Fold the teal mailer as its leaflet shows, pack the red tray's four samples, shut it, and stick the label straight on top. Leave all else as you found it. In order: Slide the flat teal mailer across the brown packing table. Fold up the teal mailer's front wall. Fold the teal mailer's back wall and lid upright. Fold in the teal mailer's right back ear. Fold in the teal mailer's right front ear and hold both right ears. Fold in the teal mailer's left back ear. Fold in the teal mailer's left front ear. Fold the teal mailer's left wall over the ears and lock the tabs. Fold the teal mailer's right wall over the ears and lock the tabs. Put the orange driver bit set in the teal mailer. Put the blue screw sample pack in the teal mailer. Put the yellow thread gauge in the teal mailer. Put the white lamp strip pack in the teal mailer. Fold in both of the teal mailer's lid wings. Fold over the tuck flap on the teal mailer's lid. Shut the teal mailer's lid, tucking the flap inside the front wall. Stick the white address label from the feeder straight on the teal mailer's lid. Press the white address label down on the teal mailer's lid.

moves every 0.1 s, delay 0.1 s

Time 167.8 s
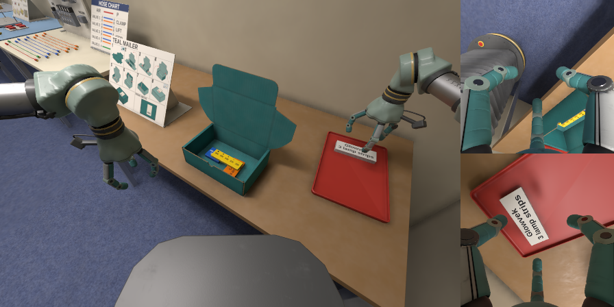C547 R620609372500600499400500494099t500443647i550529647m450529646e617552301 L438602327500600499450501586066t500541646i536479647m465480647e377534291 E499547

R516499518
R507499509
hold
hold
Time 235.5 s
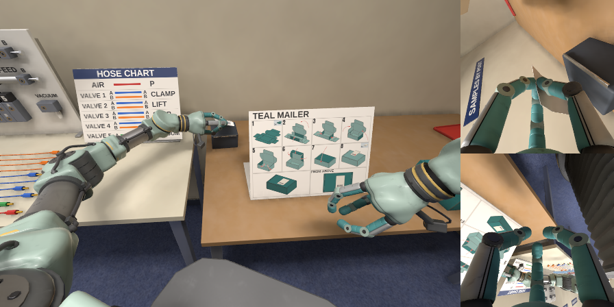C540 R563593308459589521420477445021t500481647i516509647m484509646e636564251 L495598413588524540478597490000t500507645i504496645m495497646e408579328 E520540

hold
hold
hold
hold
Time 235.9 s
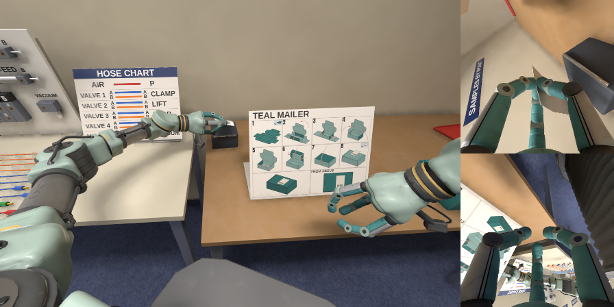C540 R563593308459589521420477445021t500481647i516509647m484509646e636564251 L495598413588524540478597490000t500507645i504496645m495497646e407574329 E520540

R517500505500498500500 L501491478494501500500
R535501512500496500500 L502485456489502499500
R550502517500495500500 L502479438484503499500
R554502518501494500500 L503478432483503499500
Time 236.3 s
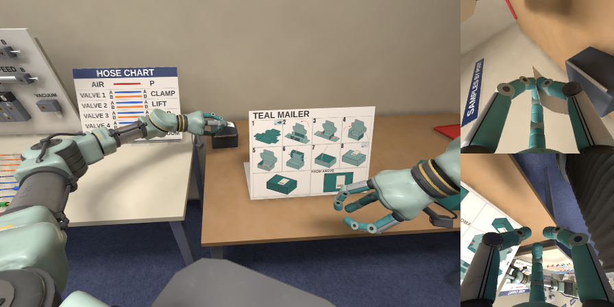C541 R569593310459589520422476443021t500481647i516509647m484509646e637563248 L495596405589526538478596484000t500507645i504496645m495497646e403571327 E520540

R555503519501494500500 L503477432482503500500
R555503520501494500500 L503478433482503500500
R555503520501495500500 L503478433482504499500
R551502518501495500500 L503478433482504499500
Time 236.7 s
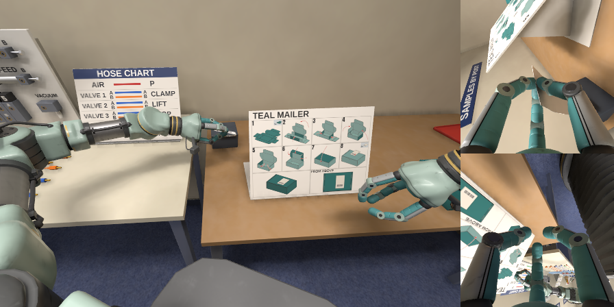C540 R587595317457588518426476437021t500481647i516509647m484509646e639562244 L496589384590533529478591465000t500507645i504496645m495497646e392559321 E520540

R536501512 L503477432482504499500
R519500506 L503477433483504499500
R506499501 L506479435483504499500
L510481440484504500500e494478491
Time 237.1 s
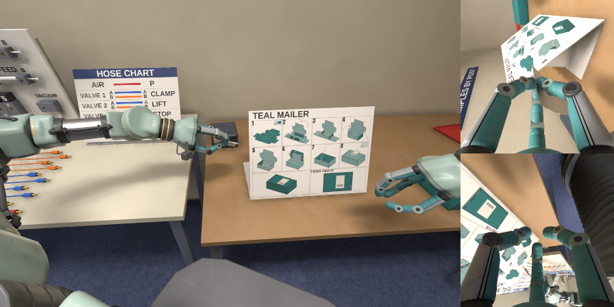C540 R599595321456588517428476434021t500481647i516509647m484509646e639560244 L497582361591536519478583449000t500507645i504496645m495497646e384550314 E520540

L521485449486505500500e506479504
L533490459488507500500e519475517
L548496470491508500500e536474532
L559501480493509500500e552474542
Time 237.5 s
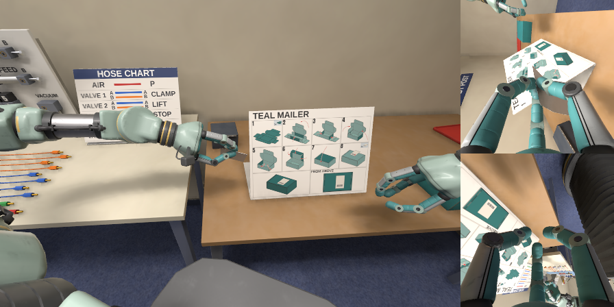C540 R599595322456588517428477434021t500481647i516509647m484509646e639560245 L504578345592538508475574438000t500507645i504496645m495497646e385543313 E520540

L565503486495509501500
L568505489495509501500
L568504489496509501500e570494540
L568504489496509500500e570499535
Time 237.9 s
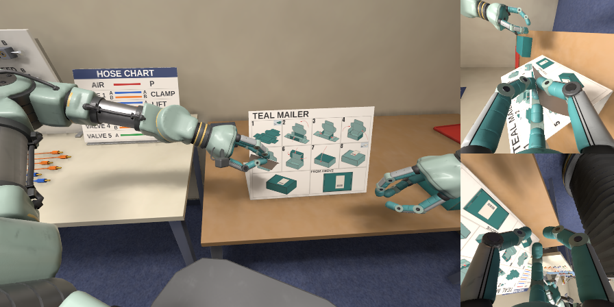C540 R599595321456588517428477434021t500481647i516509647m484509646e639560244 L528580339592540494466569436000t500507645i504496645m495497646e408535330 E520540

L568504489496509500500e571501530
L568505489496509500500
L568504489496509500500
L568504489496509500500
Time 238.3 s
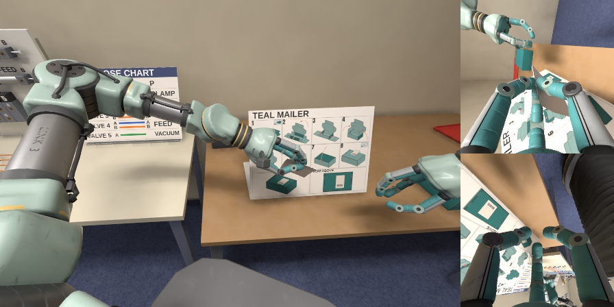C540 R599595321456588517428477434021t500481647i516509647m484509646e639560244 L548581336590540484460566436000t500507645i504496645m495497646e426534337 E520540

L568504490496508500500
L564505490496508500500
L545503492
L523501495498503499500
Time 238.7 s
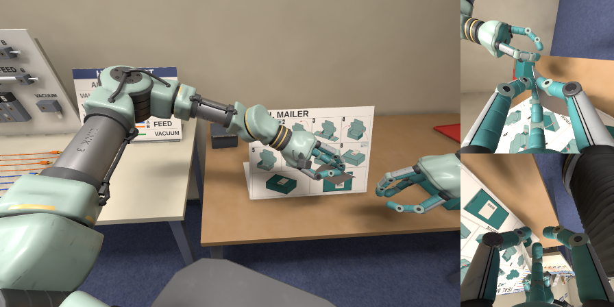C540 R599595321456588517428477434021t500481647i516509647m484509646e638560244 L570583333588539473453563438000t500507645i504496645m495497646e449538342 E520540

hold
hold
hold
L499498499
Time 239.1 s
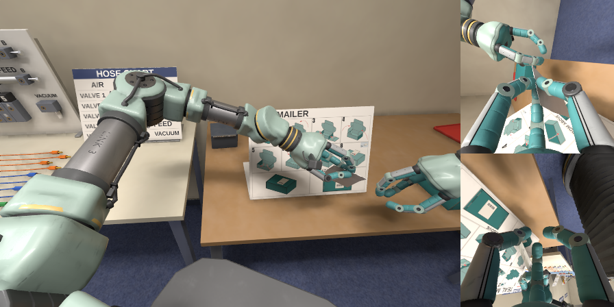C540 R599595321456588517428477434021t500481647i516509647m484509646e639560244 L574584332588538471452562438000t500507645i504496645m495497646e455541342 E520540

hold
hold
R498499500
hold
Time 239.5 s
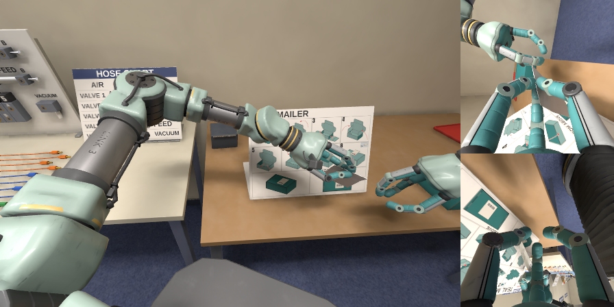C540 R599595321456588517428477434021t500481647i516509647m484509646e638560244 L574583332588538471452562438000t500507645i504496645m495497646e455540342 E520540

hold
B500499500
B501495502
B502490504
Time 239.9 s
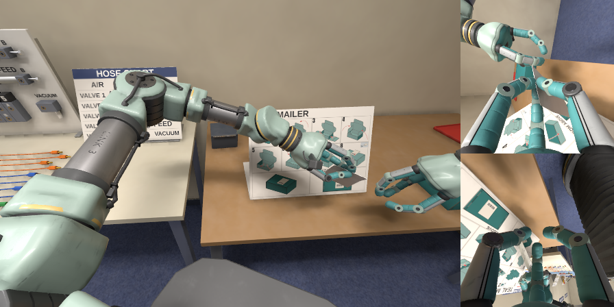C540 R599595321456588517428477434021t500481647i516509647m484509646e639560244 L574583332588538471453562438000t500507645i504496645m495497646e455540342 E520540

B504484505
B505478507
B506472509
B507467511
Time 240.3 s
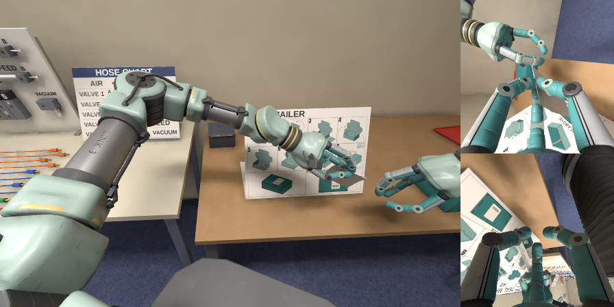C540 R599595321456588517428477434021t500481647i516509647m484509646e638560244 L574583332588538471453562438000t500507645i504496645m495497646e455541342 E520540

B508462512
B509457514
L500499499 B510453515
B511448516
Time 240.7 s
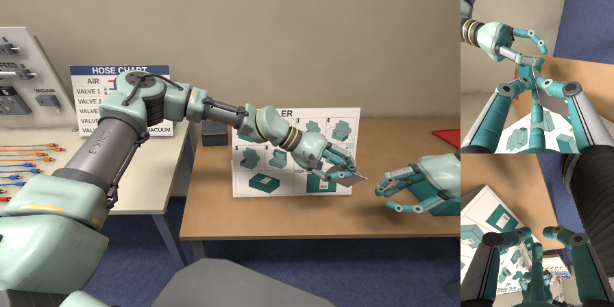C540 R599595321456588517428477434021t500481647i516509647m484509646e637560244 L574583332588538471452562438000t500507645i504496645m495497646e454541343 E520540

B512444518
B513441519
B514438520
B515435521
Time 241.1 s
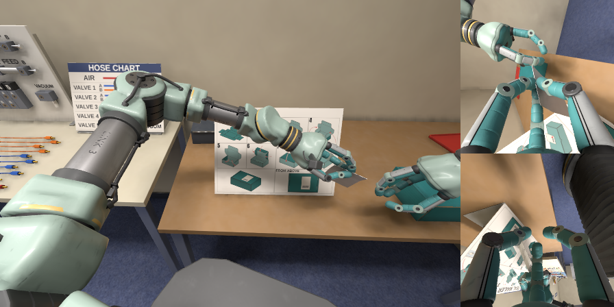C540 R599595322456588517428477434021t500481647i516509647m484509646e639560244 L574583332588538471452562438000t500507645i504496645m495497646e455541342 E520540

B516432522
B516431522
B516429523
B516428523
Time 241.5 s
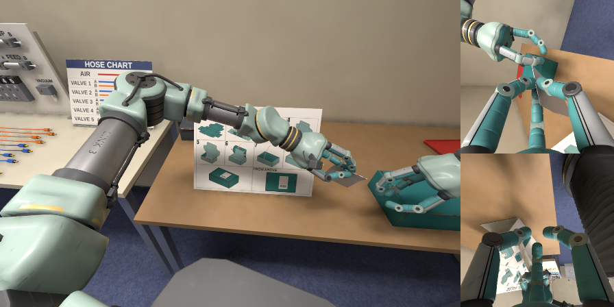C540 R599595322456588517428477434021t500481647i516509647m484509646e638560244 L574584332588538471452562438000t500507645i504496645m495497646e455541342 E520540

B516428524
B516428523
B517428523
B516428523
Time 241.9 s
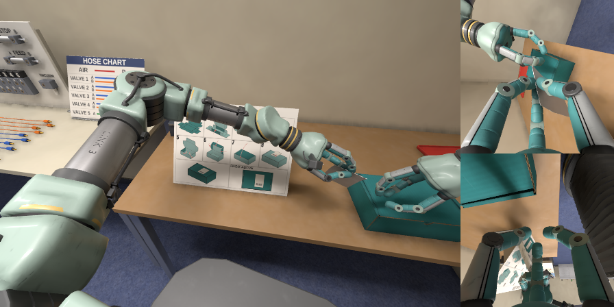C540 R598595322456588517428477434021t500481647i516509647m484509646e635560244 L574583332588538471452562438000t500507645i504496645m495497646e452541343 E520540

B516430523
B515432522
B515434521
B514437521
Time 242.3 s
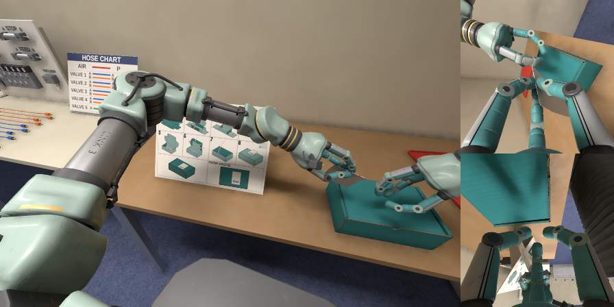C540 R598595322456588517428477434021t500481647i516509647m484509646e635560244 L574584332588538471452562438000t500507645i504496645m495497646e452541343 E520540

B514440520
B513443519
B512447517
B511451516
